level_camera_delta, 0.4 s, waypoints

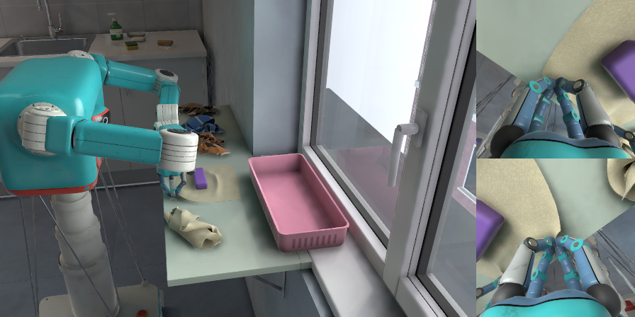R -217 752 1192, 0 100 0, -98 0 -18, 4, tips 0 -10 124, 9 0 124, 0 7 126, -8 0 127. L -238 752 1331, -1 100 -1, 99 1 17, 9, tips 0 11 125, 9 0 125, 0 -12 125, -5 0 126. Base. Camera 768, 0 47 88, 100 1 0

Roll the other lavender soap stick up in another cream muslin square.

R486489495499500500496t500524484i466500473m500457471r533500470 L485489498500500500491t500474482i464500471m500537471r532500469 B500500500
